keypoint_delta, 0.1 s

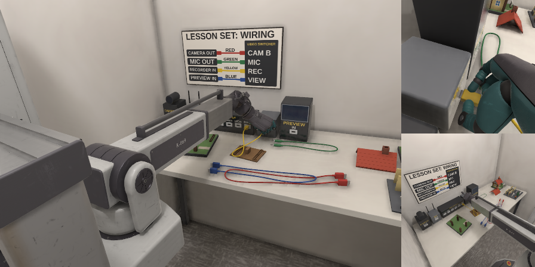R 252 558 1161, 18 88 45, 88 6 -47, 0, tips 14 35 104, 19 60 103, 7 32 71, -8 28 65, -17 31 57. Base. Camera 596, -3 43 90, 100 8 0

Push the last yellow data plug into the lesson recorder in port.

R503501508495501501502502497t506519487i504481487m500500500r500501498l500500500 B500500500
